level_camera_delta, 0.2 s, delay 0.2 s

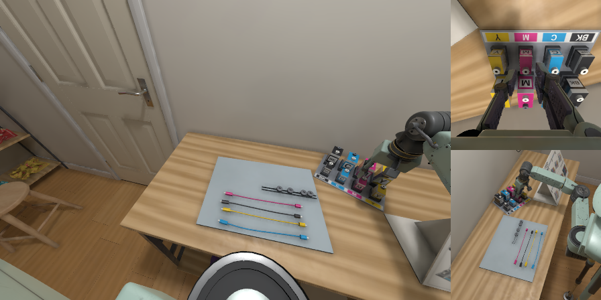R 521 432 336, 16 97 19, -76 0 65, 32. Base. Head 19 43. Camera 524, 0 68 73, 100 0 0

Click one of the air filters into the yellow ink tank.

R482481486500510500500 B500500500
